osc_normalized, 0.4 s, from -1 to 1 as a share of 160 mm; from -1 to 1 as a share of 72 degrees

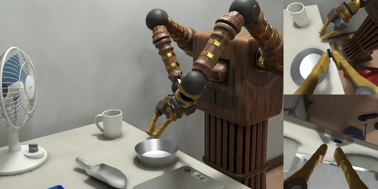R 470 4 31, 69 4 -73, -8 100 -2, 19. L 479 157 147, -22 -68 -70, -97 10 22, 6. Camera 1210 1068 567, -52 -80 -28, -83 56 -4

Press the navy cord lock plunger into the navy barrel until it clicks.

[-0.023, 0.003, 0.022, -0.016, -0.163, 0.130, 0.62, 0.000, 0.000, 0.000, 0.000, 0.000, 0.000, 1.00]
